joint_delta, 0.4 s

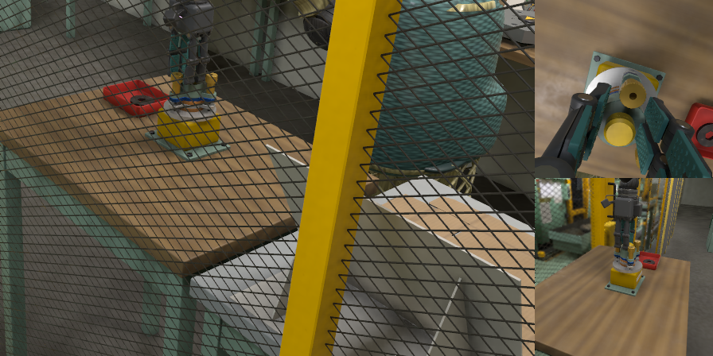R joints 147 29 40 104 -45 -70 49, 698 -149 171, 1 0 -100, -8 -100 0, 39. Torso joints 434. Camera 1785 897 726, -71 -53 -46, -64 76 12

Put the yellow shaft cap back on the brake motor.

R503500500497503495497501
